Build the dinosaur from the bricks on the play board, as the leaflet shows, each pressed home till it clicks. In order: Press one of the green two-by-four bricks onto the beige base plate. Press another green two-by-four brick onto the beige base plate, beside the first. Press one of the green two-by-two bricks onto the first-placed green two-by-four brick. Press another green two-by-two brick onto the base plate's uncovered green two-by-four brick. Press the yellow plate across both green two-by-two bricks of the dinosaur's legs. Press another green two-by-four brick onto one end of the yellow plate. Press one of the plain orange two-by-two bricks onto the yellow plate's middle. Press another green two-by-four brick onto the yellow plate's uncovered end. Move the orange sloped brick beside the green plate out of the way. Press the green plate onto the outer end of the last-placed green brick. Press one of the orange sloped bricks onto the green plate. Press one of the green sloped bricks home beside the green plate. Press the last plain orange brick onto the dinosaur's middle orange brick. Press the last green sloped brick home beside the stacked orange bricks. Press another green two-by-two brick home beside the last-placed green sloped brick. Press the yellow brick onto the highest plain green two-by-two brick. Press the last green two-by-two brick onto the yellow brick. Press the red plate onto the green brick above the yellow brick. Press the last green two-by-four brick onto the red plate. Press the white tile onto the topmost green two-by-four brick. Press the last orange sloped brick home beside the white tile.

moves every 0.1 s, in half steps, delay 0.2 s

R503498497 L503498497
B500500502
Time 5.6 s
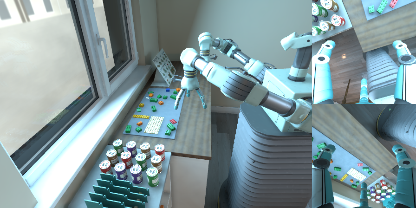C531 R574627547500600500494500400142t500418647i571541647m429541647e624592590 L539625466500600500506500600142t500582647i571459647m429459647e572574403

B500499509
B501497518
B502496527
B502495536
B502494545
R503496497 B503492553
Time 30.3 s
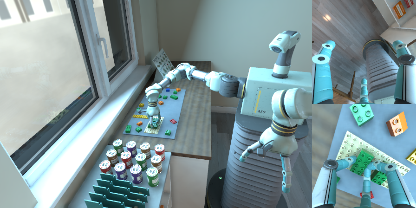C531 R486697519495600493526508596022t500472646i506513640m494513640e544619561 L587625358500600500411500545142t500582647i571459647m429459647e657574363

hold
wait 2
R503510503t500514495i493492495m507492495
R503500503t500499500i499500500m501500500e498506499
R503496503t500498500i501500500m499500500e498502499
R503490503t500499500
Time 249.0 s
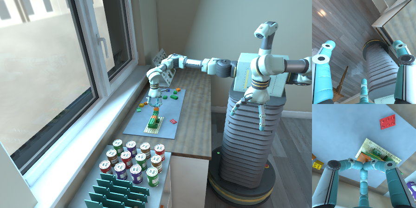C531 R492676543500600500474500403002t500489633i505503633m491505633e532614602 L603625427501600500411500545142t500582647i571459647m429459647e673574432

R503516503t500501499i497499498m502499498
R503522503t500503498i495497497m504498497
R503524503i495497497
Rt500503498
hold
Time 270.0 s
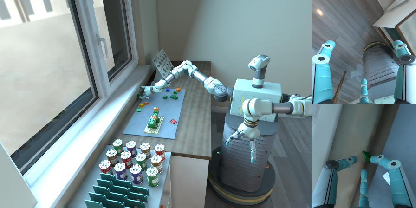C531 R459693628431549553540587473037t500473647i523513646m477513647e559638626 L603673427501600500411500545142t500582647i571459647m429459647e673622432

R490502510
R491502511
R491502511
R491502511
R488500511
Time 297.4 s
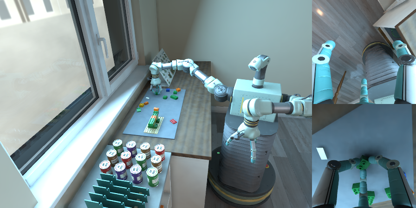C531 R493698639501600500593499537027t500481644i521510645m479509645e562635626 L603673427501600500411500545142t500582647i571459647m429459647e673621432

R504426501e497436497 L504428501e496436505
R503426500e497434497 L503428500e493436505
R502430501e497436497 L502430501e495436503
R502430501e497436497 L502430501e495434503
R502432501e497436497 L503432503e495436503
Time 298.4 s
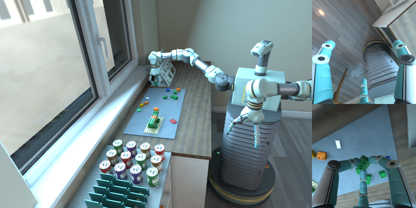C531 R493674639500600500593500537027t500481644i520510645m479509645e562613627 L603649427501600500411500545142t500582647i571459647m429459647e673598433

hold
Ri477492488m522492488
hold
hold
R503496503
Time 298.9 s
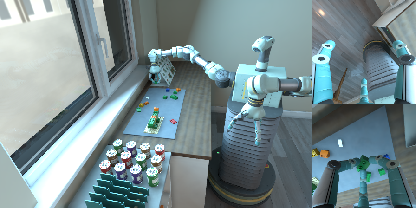C531 R493671639500600500593500537027t500481644i520510645m479509645e562608627 L603645427501600500411500545142t500582647i571459647m429459647e673594432

R503496500
R503488487500496500500
R501478467500492500500
R500474428502482501500
R497480387502472501500 L504498501
R497488353500464500500
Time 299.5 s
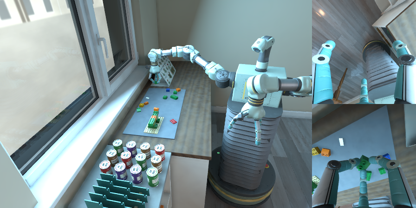C531 R493669636501600500592499539027t500482644i520510645m479510645e562607627 L603645427501600500411500545142t500582647i571459647m429459647e673594432

R496494331501458498500e476488478
R495496320501456498500e463496472
R496496316501454498500m523492488
R496496316500454500500
R497496314500454500500
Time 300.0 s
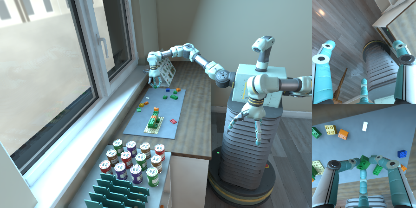C531 R491668608501600502580498560027t500482644i520510645m479510645e561603624 L603645427501600500411500545142t500582647i571459647m429459647e673594432

R497498314498454499500
R497498314500454497500e417522427
R496498316500454497500
R496498318501454498500
R497498333501458498500
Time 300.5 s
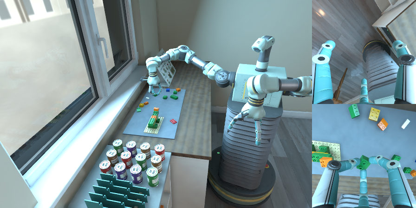C531 R490667573501600503559497581027t500482644i520510645m479510645e549603614 L603645427501600500411500545142t500582647i571459647m429459647e673594432

R499498352500464497500
R498500369498468499500
R498514385498472499500
R501534398498474499500
R501550423498482499500t500510496m524493488
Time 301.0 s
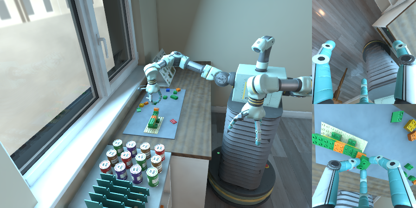C531 R489668544502600505536495593027t500482644i520510645m479510645e534609597 L603645427501600500411500545142t500582647i571459647m429459647e673594432

R502554453
R502542478497494500500e484536485
R504524493
hold
hold
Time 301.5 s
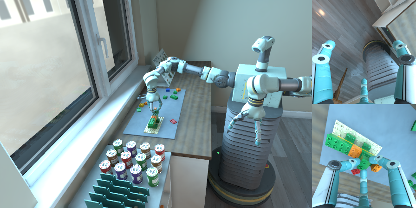C531 R489676531502600505527495596027t500482644i520510645m480510645e528615587 L603645427501600500411500545142t500582647i571459647m429459647e673594432

hold
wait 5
R505496504
hold
hold
R505496504
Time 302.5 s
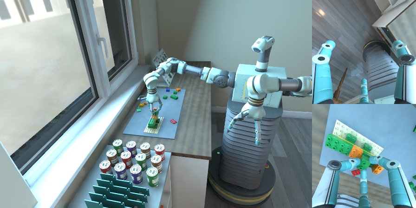C531 R489677531502600504526496596027t500482644i520510645m480510645e528617588 L603645427501600500411500545142t500582647i571459647m429459647e673594432

hold
Ri476492487m523492488
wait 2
R505502504503500500500
R505508504504502501500
R503510505
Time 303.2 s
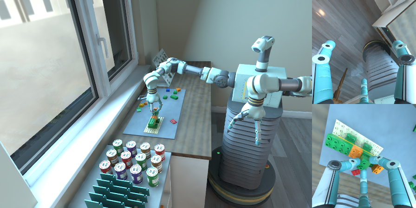C531 R489677531502600504526496596027t500482644i520510645m480510645e528617588 L603645427501600500411500545142t500582647i571459647m429459647e673594432

R503510505
R505510504
R505510504
R505510504
R505510504
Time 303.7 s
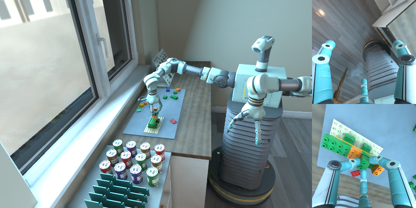C531 R489679532502600506527494596027t500482644i520510645m480510645e527617587 L603645427501600500411500545142t500582647i571459647m429459647e673594432

R505514504
R505518504 L502498501
R505520504
R505520504
R505518504
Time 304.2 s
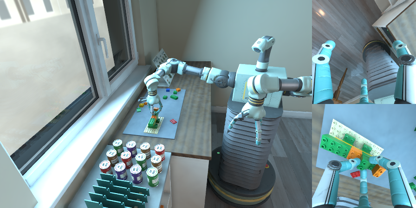C531 R489681532501600506527494596027t500482644i520510645m480510645e527618587 L603645427500600500411500545142t500582647i571459647m429459647e673594432

Rt500509496i476493488m523493489
hold
hold
Rt500510495i479489489m521489489
hold
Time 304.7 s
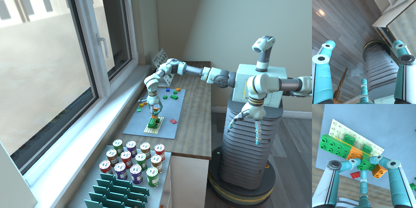C531 R489681531501600506527494596026t500483643i521511645m480510645e527619587 L603645427500600500411500545142t500582647i571459647m429459647e672594432

hold
R503508505t500507497i485493494m514493494
R503502505t500502499i496499499m504499499
R503498505t500499500i501501500m500501500
R505496504m500501500
Rt500498500i501501500m499502500
Rt500497501i502502500m498502500
Rt500490502i506505501m495505501
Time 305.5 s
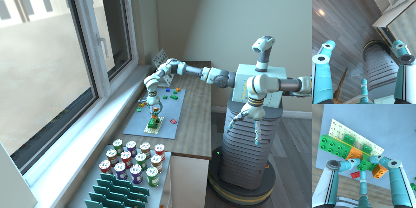C531 R489681531502600506527494596030t500481643i523510645m477510645e527618587 L603645427501600500411500545142t500582647i571459647m429459647e673594432

R505496504t500486503i506506501m494505501
Rt500485503i503504501m496504501
Rt500492502
Rt500497502e502480494
Ri500500501e506456487
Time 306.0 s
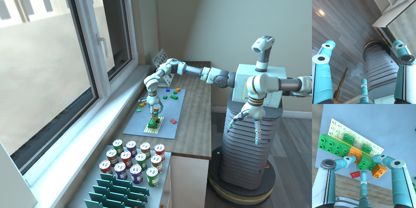C531 R489681532502600506527494596048t500468645i528516646m472516646e527618587 L603645427501600500411500545142t500582647i571459647m429459647e673594432

Rt500497501e511432480
Rt500496501e513420472
Re515416463
Rt500496501e515416456
Rt500496501e516420449
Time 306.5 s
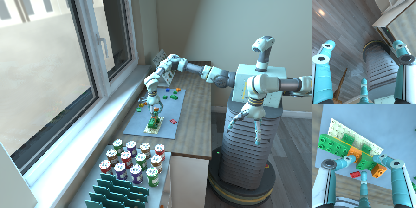C531 R489681532501600506527494596049t500468646i528516647m472516646e529610586 L603645427501600500411500545142t500582647i571459647m429459647e673594432

Re518422443
Rt500496501e518428437
Rt500495501e519432430
Re520438426
R503494500e518446427
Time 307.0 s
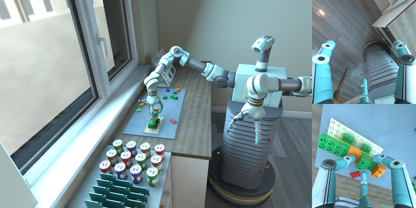C531 R489681532502600506527494596049t500468647i528516647m472516646e532595577 L603645427501600500411500545142t500582647i571459647m429459647e673594432

R502478501e515460453
R505458507499504502500
R512430523499522502500
R525416549500544503500t500502500
R541426583501576506500t500503500
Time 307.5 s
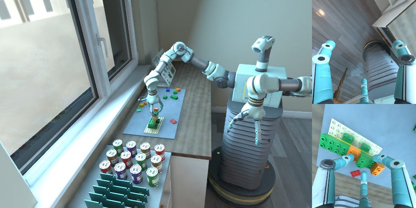C531 R489678532501600506528494596052t500463647i528516647m472516646e536584567 L603645427501600500411500545142t500582647i571459647m429459647e673594432

R554448611501602506500t500503499
R563472632499620507500t500502499e574440548
R565496641499630507500
R567532645501636506500
R570564645501638506500
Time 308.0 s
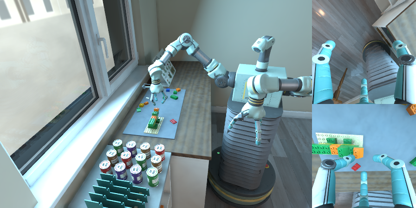C531 R497668549501600505573496568050t500467647i528516647m472516646e547573576 L603645427501600500411500545142t500582647i571459647m429459647e673594432

R570582645501638506500
R570578645501638506500
R570552645501638506500
R572526646501638506500
R572508646501638506500
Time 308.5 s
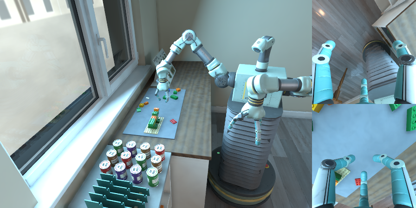C531 R509680576501600503599500486050t500467646i528516647m472516646e555569583 L603645427501600500411500545142t500582647i571459647m429459647e673594432

R570500645501638506500
R569498647500636503500
R569496647500636503500
R569496647500636503500
R570496645500636503500
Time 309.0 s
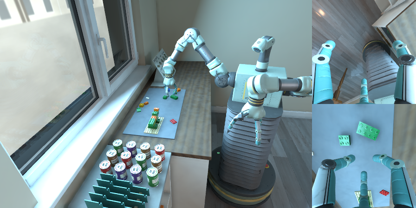C531 R521682603500600502551502414050t500467646i528516647m472516646e562567590 L603645427501600500411500545142t500582647i571459647m429459647e673594432

R570496645500636503500
R570498645499636502500
R568498644499636502500
R565502638500630500500
R556512618500612500500
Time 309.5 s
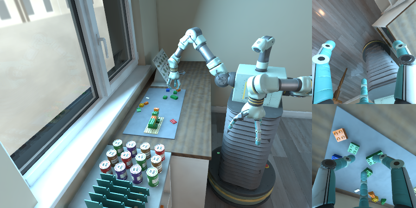C531 R533682631500600501465501406050t500467646i528516647m472516646e566569598 L603645427501600500411500545142t500582647i571459647m429459647e673594432

R545526594500588500500
R529538560500556500500
R517542532
R509532515
hold
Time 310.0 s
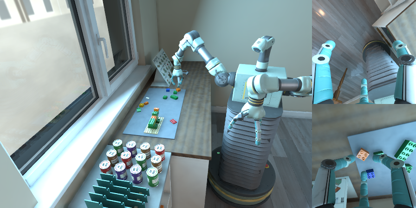C531 R542686650501600499416500445050t500467646i528516647m472516646e565576606 L603645427501600500411500545142t500582647i571459647m429459647e673594432

hold
hold
hold
hold
hold
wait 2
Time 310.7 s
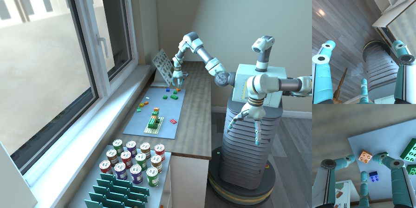C531 R543690651501600500415501447050t500467646i528516647m472516646e563579608 L603645427501600500411500545142t500582647i571459647m429459647e673594432

R501498498
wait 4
R505498497500502500500
R506500492
R506510492
R505522497
R503534500
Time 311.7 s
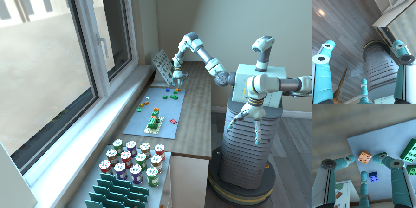C531 R543690650501600500415501448050t500467646i528516647m472516646e563579608 L603645427501600500411500545142t500582647i571459647m429459647e673594432

R503540500
R502534501
R503526500
hold
R503506500
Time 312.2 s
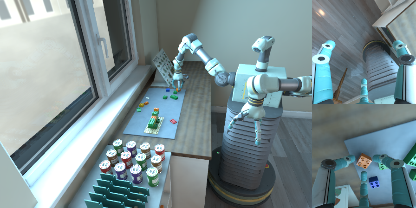C531 R543696650501600500415501448050t500467646i528516647m472516646e562582610 L603645427501600500411500545142t500582647i571459647m429459647e673594432

hold
Rt500504500i496498500m503499501
Rt500512500i489494500m509495501
Ri490494500m510494500
Rt500504499i494497498m506497498
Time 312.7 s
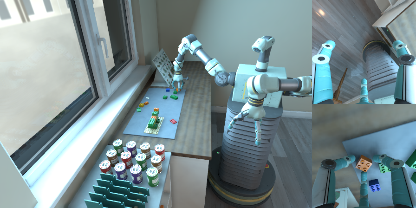C531 R543698649501600500415501448048t500468646i528516647m472516646e561583611 L603645427501600500411500545142t500582647i571459647m429459647e673594432

Rt500509496i486492493m515492493
Rt500516492i478488487m522488487
Rt500521489i472485482m528485483
Rt500521489i470485481m529484482
Rm530484482
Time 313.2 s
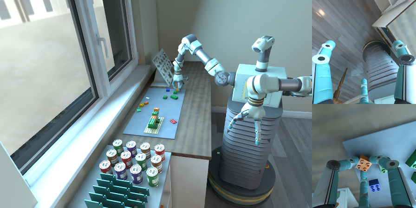C531 R543698649501600500415501448030t500478645i521511646m478511646e561583611 L603645427501600500411500545142t500582647i571459647m429459647e673594432

hold
Rm530485481
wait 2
R502480501
R500460497500496500500
R491428480500480500500
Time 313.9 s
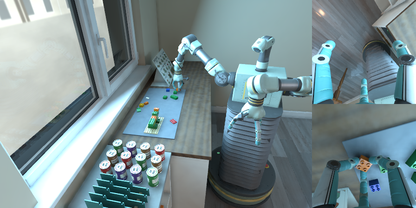C531 R543698649501600500415501448029t500479645i520510645m479511646e561583611 L603645427501600500411500545142t500582647i571459647m429459647e673594432

R481410454500458500500e525434451
R466422418500428500500e523432444
R452448388500400500500e514444445
R441476367500380500500e500460446
R434490356500370500500
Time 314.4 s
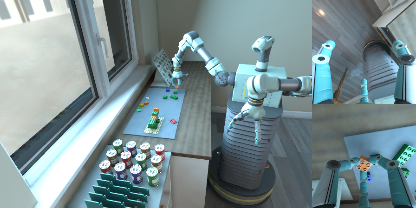C531 R541687644501600500424501435029t500479645i520510645m479511646e564575604 L603645427501600500411500545142t500582647i571459647m429459647e673594432

R434496350500366500500
R434500347497364500500i470486481m531487481
R434510347497362500500t500511494i469491481m532490481
R434524347497362500500i468491481
R434532347498364499500m532490481
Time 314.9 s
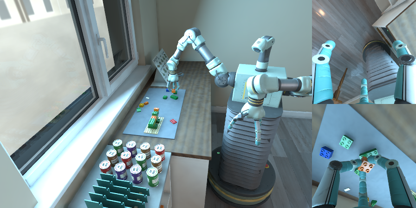C531 R529684618501600502495502400023t500486642i520507645m479508645e563568594 L603645427501600500411500545142t500582647i571459647m429459647e673594432

R434530347498364499500t500510495m533490481
R432502346498364499500i467491480m533490480
R434464347497364500500
R434418347497364500500t500509495i467492480m534490480
R435386349497364500500m533491480
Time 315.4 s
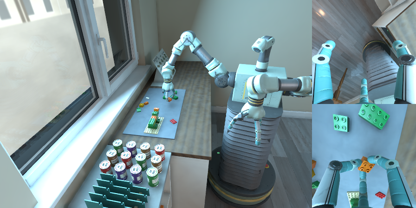C531 R516689589501600502575500434023t500486642i520507645m479508645e554571585 L603645427501600500411500545142t500582647i571459647m429459647e673594432

R434380347497364500500t500508496i467493481m533491481e499498492
R434394347498364499500e476522501
R432426349498364499500e448546497
R431458351498364499500t500507497i467494481m533492482
R433480352498366499500
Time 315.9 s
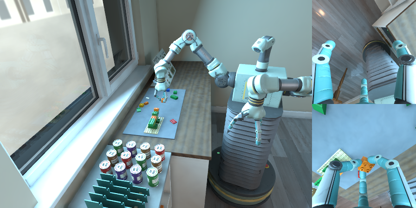C531 R503672560501600501599499516023t500486642i520507645m479509645e554569581 L603645427500600500411500545142t500582647i571459647m429459647e673594432

R436494354498370499500t500506497
R448506375497386500500i468495482m532493482
R459520399497408500500t500504498
R475532436497440500500i469496483m532494483
R487538466t500503499
